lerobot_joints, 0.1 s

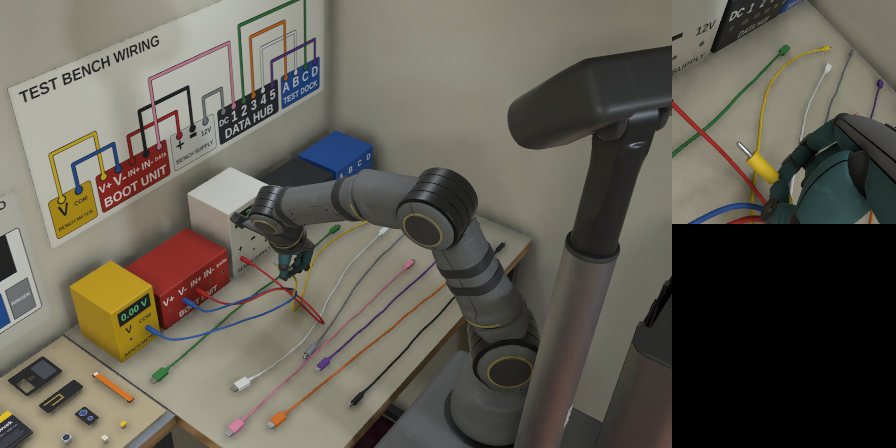R joints -35 21 -30 102 -17 61 109, 482 -3 74, 8 20 -98, -4 -98 -20, 0, tips 15 33 89, 16 44 91, 6 37 53. Torso joints 502. Base. Camera -204 786 995, 47 -64 -61, -80 -61 2
{"j1.pos": -34.7, "j2.pos": 21.2, "j3.pos": -30.0, "j4.pos": 101.9, "j5.pos": -17.4, "j6.pos": 61.2, "j7.pos": 109.2, "grip.pos": 0, "thumb_x.pos": 14.7, "thumb_y.pos": 33.1, "thumb_z.pos": 89.4, "index_x.pos": 16.1, "index_y.pos": 44.3, "index_z.pos": 91.0, "middle_x.pos": 5.8, "middle_y.pos": 37.4, "middle_z.pos": 53.3, "t1.pos": 501.7, "forward.pos": 0.0, "left.pos": 0.0, "turn_left.pos": 0.0}

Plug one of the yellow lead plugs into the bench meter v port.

{"j1.pos": -34.6, "j2.pos": 21.4, "j3.pos": -30.0, "j4.pos": 101.7, "j5.pos": -17.3, "j6.pos": 61.1, "j7.pos": 109.1, "grip.pos": 0, "thumb_x.pos": 17.4, "thumb_y.pos": 48.3, "thumb_z.pos": 79.4, "index_x.pos": 19.4, "index_y.pos": 30.4, "index_z.pos": 80.3, "middle_x.pos": 5.8, "middle_y.pos": 37.0, "middle_z.pos": 53.5, "t1.pos": 501.7, "forward.pos": -26.9, "left.pos": 1.4, "turn_left.pos": 0.1}
